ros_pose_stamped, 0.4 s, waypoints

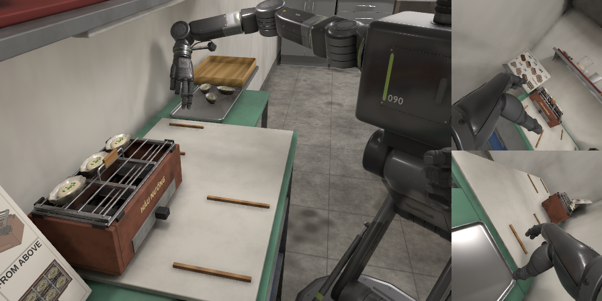R 223 -683 935, 15 -6 -99, 48 87 2, 88, tips 15 -4 125, 24 98 125, 6 99 125, -10 40 66, -22 40 59. L 445 199 1204, 8 -97 -23, -99 -10 7, 96, tips 15 12 123, 21 -106 124, 4 -106 125, -13 -107 122, -28 -104 102. Base. Camera 873 316 1397, -56 -67 -49, -77 64 -1
right_pose: {position: {x: 0.2230, y: -0.6835, z: 0.9352}, orientation: {x: 0.250, y: 0.965, z: -0.010, w: 0.080}}
right_gripper: {position: 0.0875}
right_thumb: {thumb_x: 0.0147, thumb_y: -0.0044, thumb_z: 0.1247}
right_index: {index_x: 0.0237, index_y: 0.0977, index_z: 0.1254}
right_middle: {middle_x: 0.0064, middle_y: 0.0987, middle_z: 0.1252}
right_ring: {ring_x: -0.0098, ring_y: 0.0401, ring_z: 0.0658}
right_little: {little_x: -0.0216, little_y: 0.0396, little_z: 0.0593}
left_pose: {position: {x: 0.4451, y: 0.1989, z: 1.2039}, orientation: {x: 0.598, y: -0.509, z: 0.440, w: 0.436}}
left_gripper: {position: 0.0960}
left_thumb: {thumb_x: 0.0150, thumb_y: 0.0120, thumb_z: 0.1231}
left_index: {index_x: 0.0211, index_y: -0.1057, index_z: 0.1242}
left_middle: {middle_x: 0.0040, middle_y: -0.1062, middle_z: 0.1253}
left_ring: {ring_x: -0.0126, ring_y: -0.1069, ring_z: 0.1215}
left_little: {little_x: -0.0282, little_y: -0.1044, little_z: 0.1022}
base: {forward: 0.0000, left: 0.0000, turn_left: 0.000}

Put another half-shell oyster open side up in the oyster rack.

right_pose: {position: {x: 0.1967, y: -0.7108, z: 0.9236}, orientation: {x: 0.187, y: 0.979, z: -0.016, w: 0.086}}
right_gripper: {position: 0.0872}
right_thumb: {thumb_x: 0.0147, thumb_y: -0.0041, thumb_z: 0.1245}
right_little: {little_x: -0.0217, little_y: 0.0395, little_z: 0.0588}
left_pose: {position: {x: 0.4454, y: 0.1989, z: 1.2037}, orientation: {x: 0.598, y: -0.509, z: 0.439, w: 0.436}}
left_index: {index_x: 0.0211, index_y: -0.1056, index_z: 0.1242}
